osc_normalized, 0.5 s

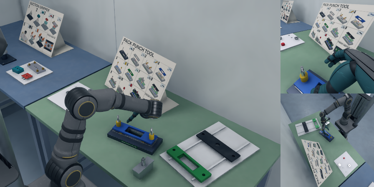R 471 74 128, -29 57 -77, 91 42 -4, 62, tips 13 1 105, 21 76 105, 6 76 105. Base. Camera -319 -734 1013, 60 57 -56, 69 -73 -1

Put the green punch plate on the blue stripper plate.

[0.057, -0.707, -0.055, -0.422, -0.046, -0.361, -0.69, 0.000, 0.000, 0.000, 0.000, 0.000, 0.000, 0.000, 0.000, 0.000, 0.000, 0.000, 0.000]
